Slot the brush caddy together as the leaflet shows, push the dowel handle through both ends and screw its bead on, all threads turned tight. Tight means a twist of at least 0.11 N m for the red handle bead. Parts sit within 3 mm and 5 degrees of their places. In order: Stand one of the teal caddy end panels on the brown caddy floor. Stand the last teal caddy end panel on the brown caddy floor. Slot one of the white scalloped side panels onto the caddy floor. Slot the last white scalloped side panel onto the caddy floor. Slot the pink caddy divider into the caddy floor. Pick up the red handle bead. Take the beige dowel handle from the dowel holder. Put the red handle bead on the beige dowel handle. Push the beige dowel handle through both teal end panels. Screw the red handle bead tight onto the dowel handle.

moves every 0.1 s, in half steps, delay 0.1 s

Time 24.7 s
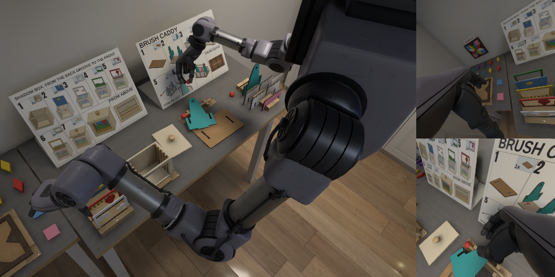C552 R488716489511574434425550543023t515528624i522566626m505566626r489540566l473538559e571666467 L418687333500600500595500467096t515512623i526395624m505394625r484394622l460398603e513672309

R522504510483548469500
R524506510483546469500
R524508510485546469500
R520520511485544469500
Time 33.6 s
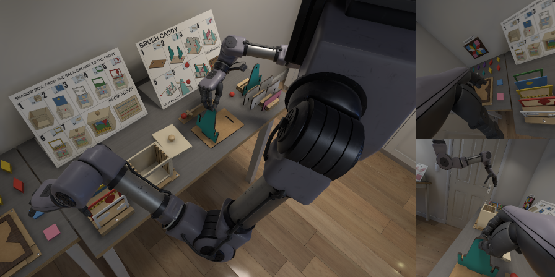C552 R514715450504588452426471439000t515538624i521553625m505553624r488543556l472540551e603664465 L418687332500600500595500467096t515512623i526395624m505394625r484394622l460398603e513672309

R501502502
R500504500
R500506500
R500506500t504529486i499484492m500491496
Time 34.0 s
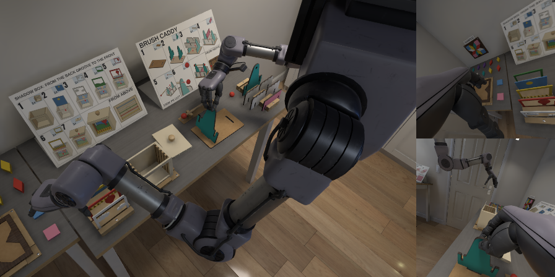C552 R514716450504588452427470439000t515538624i521553625m505553624r488543556l472540551e602665465 L418687333500600500595500467096t515512623i526395624m505394625r484394622l460398603e513672309

R502500499
R501498498
hold
hold
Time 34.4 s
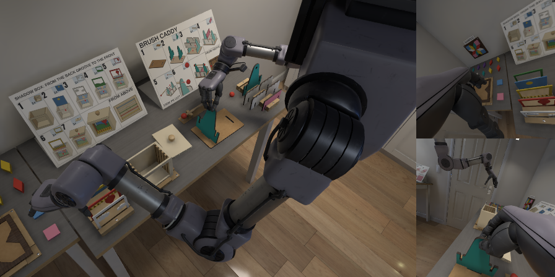C552 R514716450504588452427470439000t515538624i521553625m505554625r488543556l472540551e602665465 L418688333500600500595500467096t515512623i526395624m505394625r484394622l460398603e513672309

hold
hold
R504500501
R509502502
R509502502
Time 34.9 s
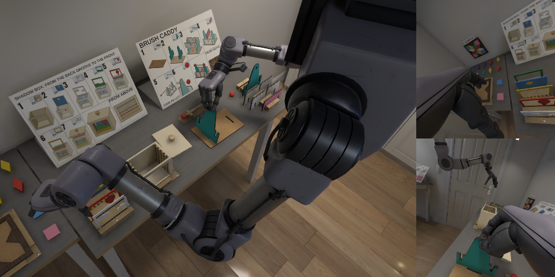C552 R514716450504588452427470439000t515538624i521553625m505554625r488543556l472540551e603664465 L418687332500600500595500467096t515512623i526395624m505394625r484394622l460398603e513672309

R506500500
R503502497499498498500
R499502496501498496500
R488502495502500493500
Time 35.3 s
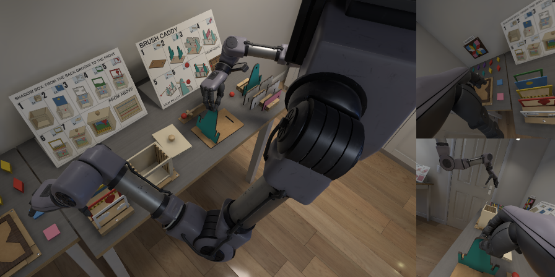C552 R516716450505588452427470438000t515538624i521553625m505554625r488543556l472540551e604664465 L418687333500600500595500467096t515512623i526395624m505394625r484394622l460398603e513672309

R484502494504500493500
R481502493504498491500
R484502494506498490500
R484502494506500490500
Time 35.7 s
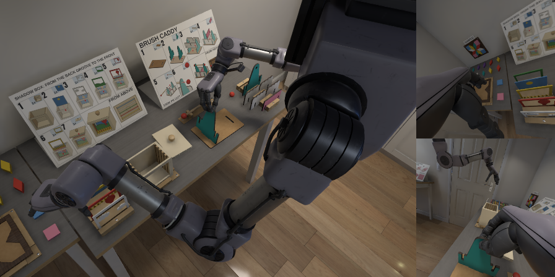C552 R513716449510588454426475437000t515539624i521553625m505554625r488543556l472540551e599667462 L418687333500600500595500467096t515512623i526395624m505394625r484394622l460398603e513672309

R483502492504500491500
R483502492504500491500
R485502492504500491500
R491502496
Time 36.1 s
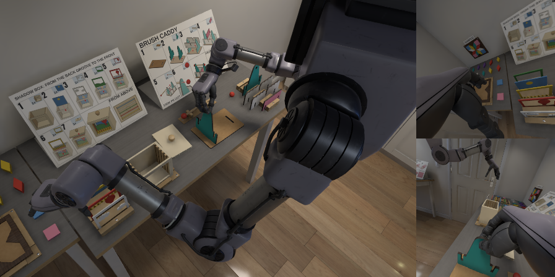C552 R510717448516589457425483437000t515539624i521554625m505554625r488543556l472540551e593670457 L418687333500600500595500467096t515512623i526395624m505394625r484394622l460398603e513672309

R496502501502500499500
hold
R500502500
Rt504522491i499487495m500492496
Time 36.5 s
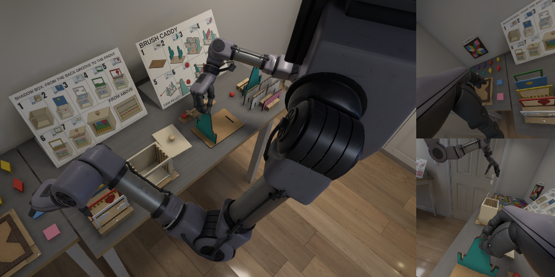C552 R509717447518589458424485436000t515539624i521554625m505554625r488543556l472540551e591671456 L418687333500600500595500467096t515512623i526395624m505394625r484394622l460398603e513672309

Rt501508498i500496499m500497499
Rt499500500i500501500m500501500
R500500500t499500500
R500498500t500500499m500501500
R500496500t500500499i500500499m500501500
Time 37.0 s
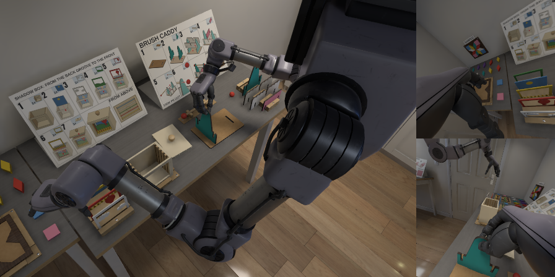C552 R508717447518589458424486436004t515537625i521556626m505556625r488543556l472540551e591671456 L418687333500600500595500467096t515512623i526395624m505394625r484394622l460398603e513672309

R500494500t500498500i500503500m500503500
R500480500t500494500i501508500m500506500r500499503l500499502
R501464502502500499500t500492500i501509500m500507500r500497506l501498505
R505454511511506503500t500495500i501506500r500497507l501497506
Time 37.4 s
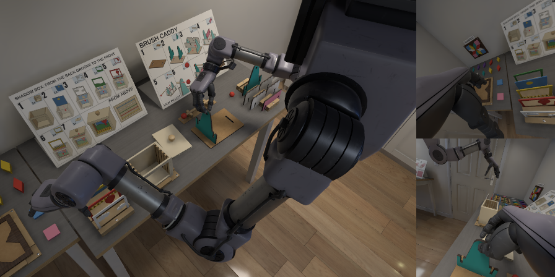C552 R508713447518589458424486436013t515533624i522561625m505560625r488542557l472540552e592671457 L418687332500600500595500467096t515512623i526395624m505394625r484394622l460398603e513672309

R510452520523514506500i500502500m500503500r500499506l500499505
R515464531531522508500r500500504l500500504
R514474535538526510500r500500503l500500502
R514480535539526512500
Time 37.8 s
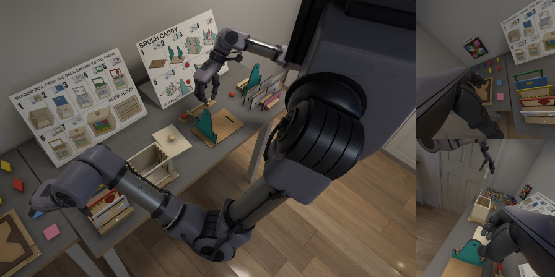C552 R510705453510596474417493444020t515529624i522565625m505564625r489540565l473538559e601667462 L418687333500600500595500467096t515512623i526395624m505394625r484394622l460398603e513672309

R513484530534524511500
R509488524527518507500
R505492517520512505500
hold
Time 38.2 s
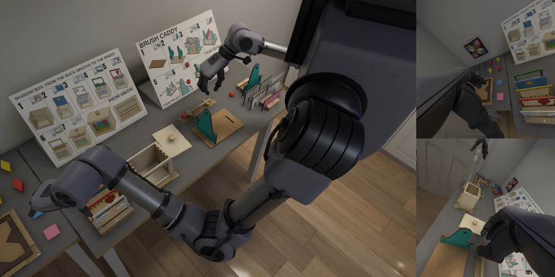C552 R512701460500600497410499457020t515529624i522564625m505564625r489540566l473538559e611664460 L418687332500600500595500467096t515512623i526395624m505394625r484394622l460398603e513672309

Rl500500501
hold
R500500500
B500501499
B497507493
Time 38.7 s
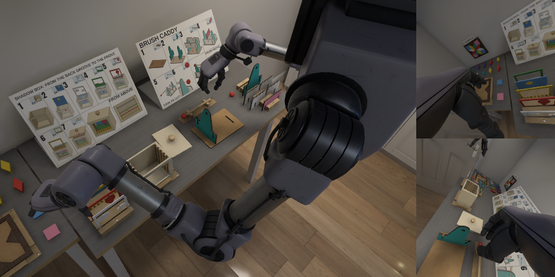C552 R512701461500600499409500458020t515529624i522564625m505564625r489540566l473538560e612664459 L418687333500600500595500467096t515512623i526395624m505394625r484394622l460398603e513672309

B492518482
B486530470
B481541459
B478549451
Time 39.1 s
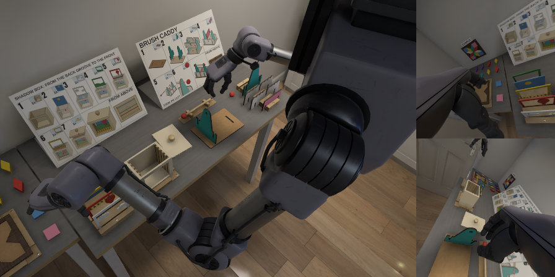C552 R520701455500600499406500465020t515529624i522564625m505564625r489540566l473538560e618664449 L417687333500600500592500461096t515512623i526395624m505394625r484394622l460398603e511672304

B477555446
B476556445
B477554446
B480547452
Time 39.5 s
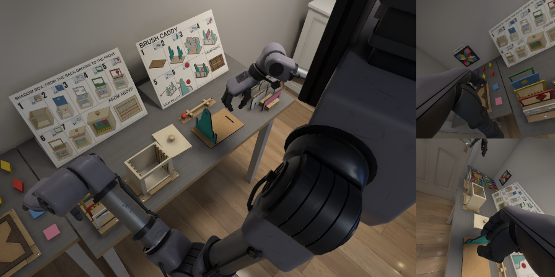C552 R536701436499600499402499480020t515529624i522564625m505564625r489540566l473538560e631664415 L415687332500600500585500447096t515512623i526395624m505394625r484394622l460398603e503672290

B483540460
B487529471
B493516484
hold
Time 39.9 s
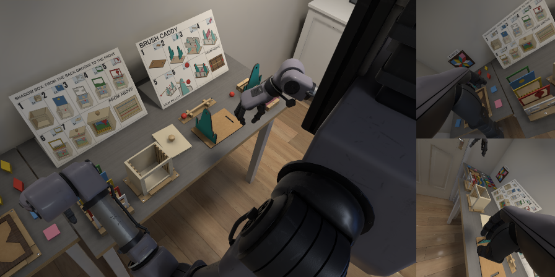C552 R545701422499600499400499491020t515529624i522564625m505564625r489540566l473538560e638664388 L413687332500600500578500438096t515512623i526395624m505394625r484394622l460398603e495672280

hold
hold
hold
hold
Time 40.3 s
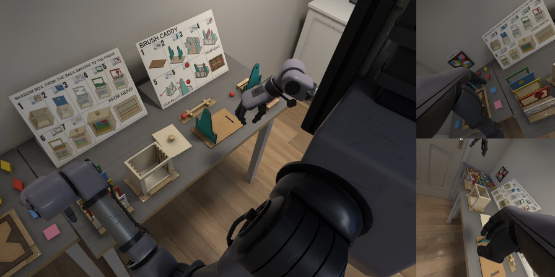C552 R545701422500600500400500492020t515529624i522564625m505564625r489540566l473538560e638664386 L413687333500600500578500437096t515512623i526395624m505394625r484394622l460398603e494672279

hold
R504500522500506500500
R509502545500512500500
R516502570501518502500
R518502586501524502500
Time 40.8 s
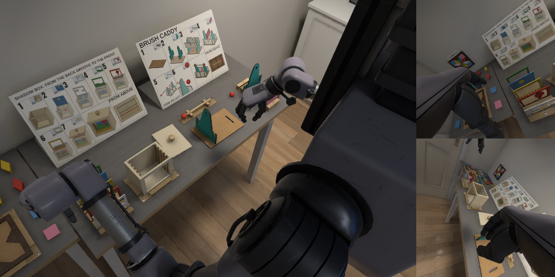C552 R546701427500600499400500496020t515529624i522564625m505564625r489540566l473538560e640662391 L413687333500600500578500437096t515512623i526395624m505394625r484394622l460398603e494672279

R519504596501526502500
R519504603502528501500
R521502602502528501500
R521502604502528501500
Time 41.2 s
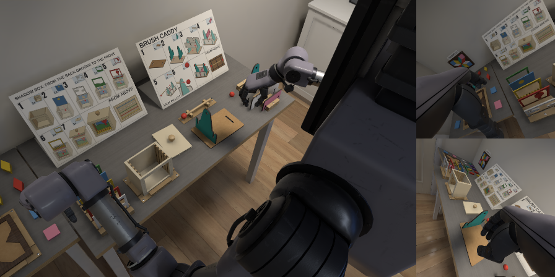C552 R550702447498600500401499515020t515529624i522564625m505564625r489540566l473538560e645651404 L413687333500600500578500437096t515512623i526395624m505394625r484394622l460398603e494672279

R521504602502528501500
R519504603502528501500
R519504605502528501500
R520504600503528503500
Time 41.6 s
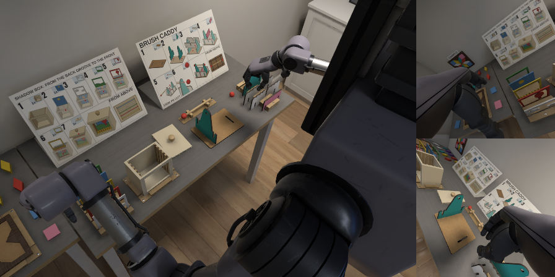C552 R554703471497600501407497536020t515529624i522564625m505564625r489540566l473538560e642648412 L413687333500600500578500437096t515512623i526395624m505394625r484394622l460398603e494672279

R520504600502528501500
R521504602502528501500
R519504603502528501500
R519506603502528501500
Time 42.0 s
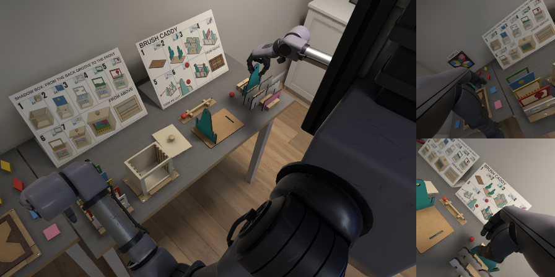C552 R559703493496600502416495554020t515529624i522564625m505564625r489540566l473538560e633649417 L413687333500600500578500437096t515512623i526395624m505394625r484394622l460398603e494672279

R516510593502526499500
R514518577502522499500
R509530545502514499500
R502540516
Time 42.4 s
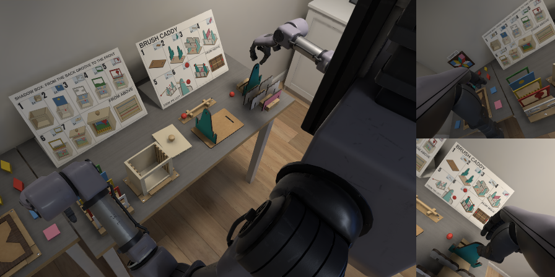C552 R563705514495600503428494570020t515529624i522564625m505564625r489540566l473538560e617650423 L413687333500600500578500437096t515512623i526395624m505394625r484394622l460398603e494672279

R499542502
R498534501
R498520501
hold
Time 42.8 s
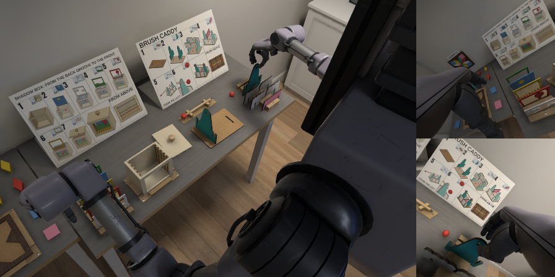C552 R563713516495600504430494571020t515529624i522564625m505564625r489540566l473538560e611652424 L413687333500600500578500437096t515512623i526395624m505394625r484394622l460398603e494672279

hold
hold
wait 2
R498500501
hold
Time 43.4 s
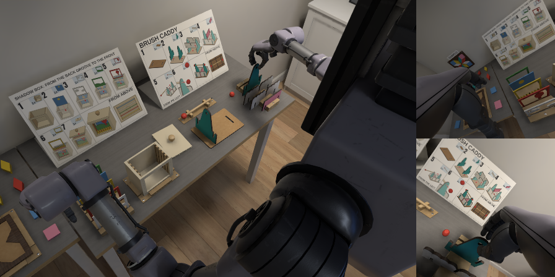C552 R563714516496600504430494571020t515529624i522564625m505564625r489540566l473538560e610652423 L413687333500600500578500437096t515512623i526395624m505394625r484394622l460398603e494672279

R501500502
hold
R500500500
Rt500501500i500499500m500499500
Rt500505500i500496500m500495500
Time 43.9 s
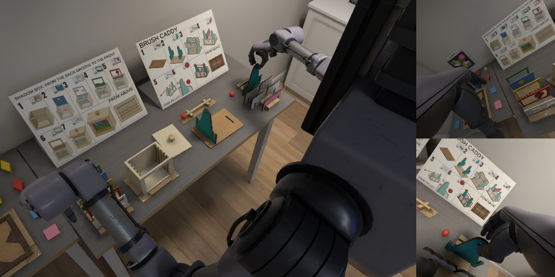C552 R563714516496600504430494571020t515529624i522564625m505564625r489540566l473538560e610652424 L413687333500600500578500437096t515512623i526395624m505394625r484394622l460398603e494672279

hold
Rt500504500i500496500m500495500
Rt500504500i500496500m500495500
Rt500504500i500496500m500495500
